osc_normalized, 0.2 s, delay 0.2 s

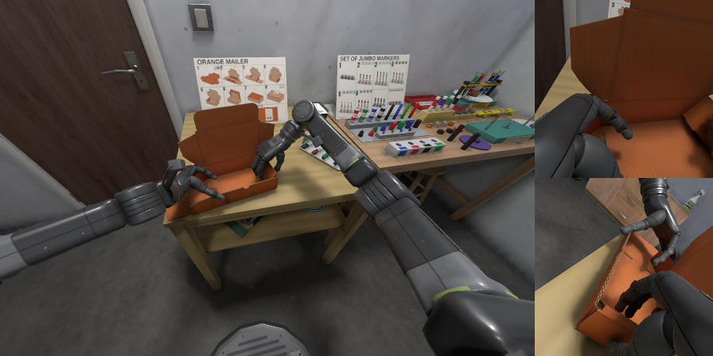R 585 -125 839, -2 10 -99, -20 97 11, 33, tips 15 23 124, 24 71 125, 6 72 125, -10 41 62, -21 40 57. L 564 53 850, 22 -71 -67, -97 -25 -4, 96, tips 29 31 113, 21 -65 126, 3 -127 121, -15 -129 111, -36 -119 90. Base. Head -12 36. Camera 158 -18 1266, 68 -17 -71, -21 -98 3

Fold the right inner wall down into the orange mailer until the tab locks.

[0.001, -0.007, -0.012, -0.094, -0.015, 0.001, 0.80, 0.001, 0.024, -0.005, 0.000, -0.008, -0.003, 0.000, -0.017, 0.000, 0.000, 0.000, 0.000, 0.001, -0.001, -0.009, 0.000, 0.000, 0.000, 0.000, 0.000, 0.000, -1.00, 0.000, 0.000, 0.000, 0.000, 0.000, 0.000, 0.000, 0.000, 0.000, 0.000, 0.000, 0.000, 0.000, 0.000, 0.000, 0.000, 0.000, 0.000, 0.000, 0.000]
